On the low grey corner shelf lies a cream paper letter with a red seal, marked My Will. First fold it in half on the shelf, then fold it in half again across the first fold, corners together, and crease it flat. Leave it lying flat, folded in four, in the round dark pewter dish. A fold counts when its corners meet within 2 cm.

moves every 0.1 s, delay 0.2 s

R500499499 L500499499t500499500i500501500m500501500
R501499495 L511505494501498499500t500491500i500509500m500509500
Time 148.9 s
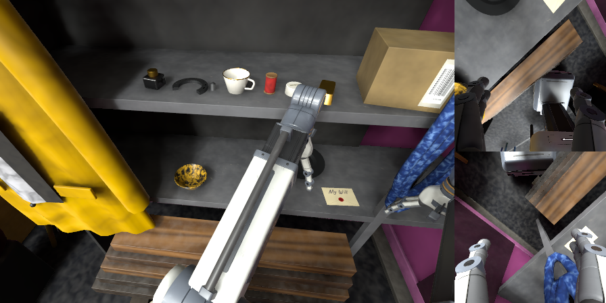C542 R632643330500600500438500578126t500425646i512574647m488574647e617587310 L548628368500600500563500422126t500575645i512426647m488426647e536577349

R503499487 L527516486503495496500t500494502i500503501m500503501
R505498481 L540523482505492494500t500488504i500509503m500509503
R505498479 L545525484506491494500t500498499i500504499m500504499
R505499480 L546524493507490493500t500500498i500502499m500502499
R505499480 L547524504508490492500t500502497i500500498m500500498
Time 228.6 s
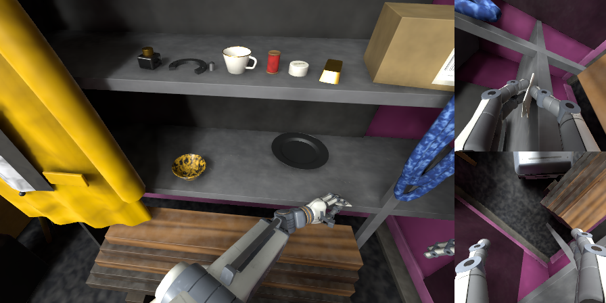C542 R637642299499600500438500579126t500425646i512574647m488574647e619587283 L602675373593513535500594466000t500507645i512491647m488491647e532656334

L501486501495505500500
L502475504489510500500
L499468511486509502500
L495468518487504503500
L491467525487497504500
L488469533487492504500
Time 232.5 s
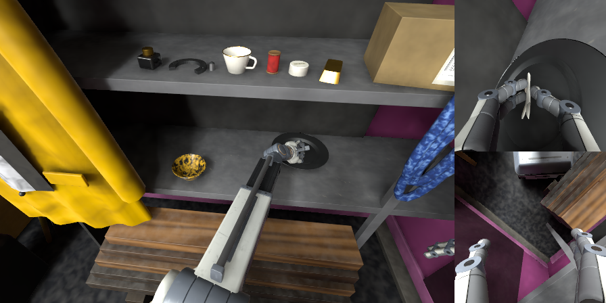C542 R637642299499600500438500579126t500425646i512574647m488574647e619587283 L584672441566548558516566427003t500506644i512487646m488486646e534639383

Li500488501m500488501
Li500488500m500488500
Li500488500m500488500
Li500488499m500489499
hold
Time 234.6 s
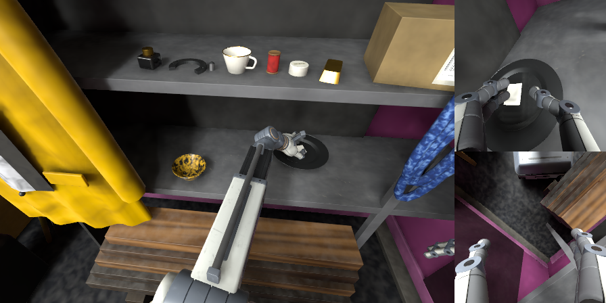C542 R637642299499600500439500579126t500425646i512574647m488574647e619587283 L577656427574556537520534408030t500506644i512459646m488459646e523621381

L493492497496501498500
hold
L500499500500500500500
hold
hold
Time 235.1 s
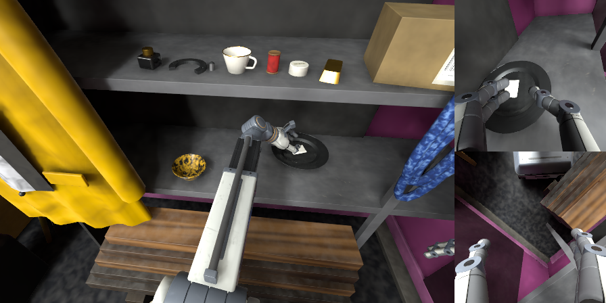C542 R637642299499600500438500579126t500425646i512574647m488574647e619587283 L570648425578556528520520404030t500506644i512459646m488459646e516615383

L500498499
hold
hold
hold
hold
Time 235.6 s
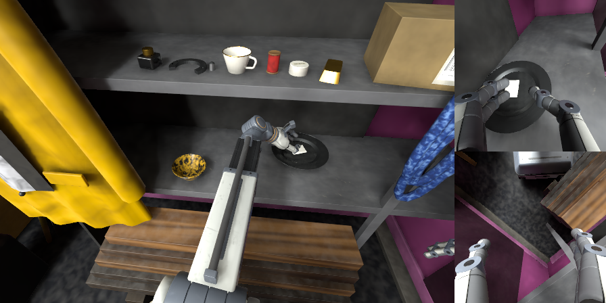C542 R637642299499600500438500579126t500425646i512574647m488574647e619587283 L570648424578556528521520404030t500506644i512459646m488459646e516615383

hold
hold
hold
hold
hold
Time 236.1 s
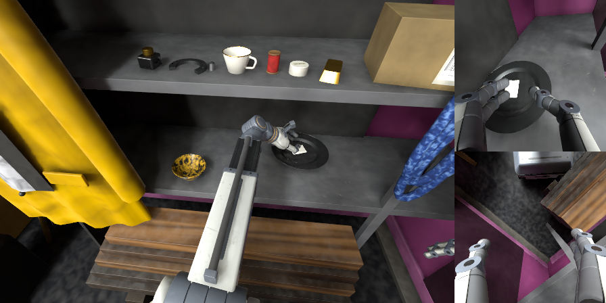C542 R637642299499600500438500579126t500425646i512574647m488574647e619587283 L570648424578556528521520404030t500506644i512459646m488459646e516615383

done
